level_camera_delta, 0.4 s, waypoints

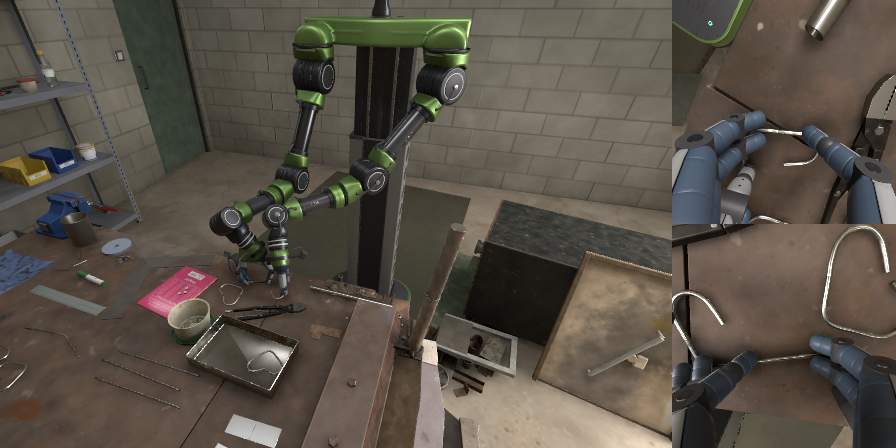R -265 772 831, -1 100 -6, -100 -1 5, 51, tips 0 -35 145, 12 33 146, -12 33 146. L -170 771 804, 3 100 1, 18 0 -98, 35, tips 0 26 146, 12 -26 147, -12 -25 146. Camera 1628, 0 55 84, 100 0 0

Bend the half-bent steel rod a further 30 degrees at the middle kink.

R504518497498485498520t500486502i500500500m500511505 L499520506501529497504t500490498i500501500m500475504
